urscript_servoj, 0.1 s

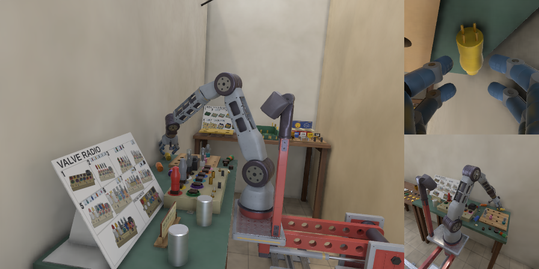R joints 20 19 111 -56 34 1, 846 -312 43, 25 -59 -77, 92 40 0, 39, tips 18 -28 146, 18 27 146, -18 28 146, -18 -28 146. Torso joints 217. Base. Camera 406 1179 426, 15 -97 -18, -99 -16 4
servoj([0.3431, 0.3342, 1.9348, -0.9856, 0.5935, 0.0098])
rq_move(176)
set_thumb([0.018, -0.028, 0.146])
set_index([0.018, 0.027, 0.146])
set_middle([-0.018, 0.028, 0.146])
set_ring([-0.018, -0.028, 0.146])
set_torso([0.217])
set_base([0.000, 0.000, 0.0000])

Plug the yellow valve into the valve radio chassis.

servoj([0.3466, 0.3592, 1.9630, -1.0582, 0.5525, 0.0803])
rq_move(177)
set_index([0.018, 0.027, 0.147])
set_middle([-0.018, 0.027, 0.147])
